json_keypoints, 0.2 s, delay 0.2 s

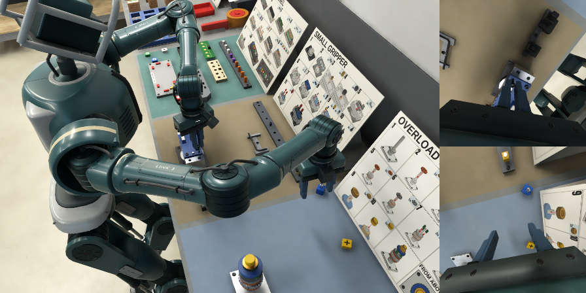R 568 -282 108, 0 -1 -100, 100 0 0, 63. L 308 -6 110, 0 0 -100, -96 -26 0, 9. Base. Camera 200 -889 938, 14 71 -69, 96 -26 -7
{"right": {"points": [567.4, -281.4, 227.8, 526.2, -282.2, 107.7, 608.9, -282.2, 107.8]}, "left": {"points": [308.3, -5.9, 230.0, 294.6, -10.0, 110.0, 322.1, -2.5, 110.0]}, "base": [0.0, 0.0, 0.000]}

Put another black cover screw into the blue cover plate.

{"right": {"points": [567.4, -281.4, 228.0, 526.3, -282.2, 107.9, 608.9, -282.2, 108.1]}, "left": {"points": [305.1, -7.8, 217.4, 298.0, -9.2, 97.2, 317.2, -4.0, 97.7]}, "base": [0.0, 0.1, 0.000]}
